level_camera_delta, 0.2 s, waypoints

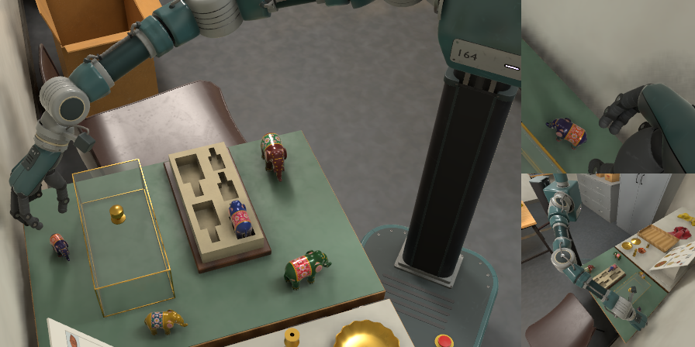R -395 1013 819, 11 99 -12, -79 1 -62, 37, tips 15 21 124, 24 72 125, 6 73 125, -10 40 66, -21 39 60. Base. Camera 1079, 0 74 67, 100 0 0

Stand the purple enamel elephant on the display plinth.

R502502496500500500499t500500500i500501501m500500500r501500500l500500500 B500500500
